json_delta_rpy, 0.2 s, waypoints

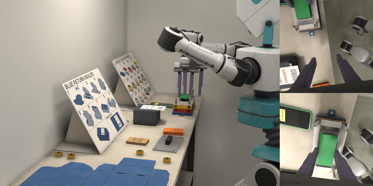R 503 50 93, -12 16 -98, -81 -58 0, 47. L 350 169 148, 0 0 -100, -82 -58 0, 59. Base. Camera -861 1591 561, 73 -65 -22, -66 -75 1

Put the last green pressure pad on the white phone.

{"right": {"position": {"x": 0.0, "y": 0.0, "z": -4.0}, "rotation": {"roll": 0.1, "pitch": 0.3, "yaw": -0.4}, "grip": 0.33}, "left": {"position": {"x": 0.0, "y": 0.1, "z": 0.0}, "rotation": {"roll": -0.1, "pitch": 0.0, "yaw": 0.0}}}
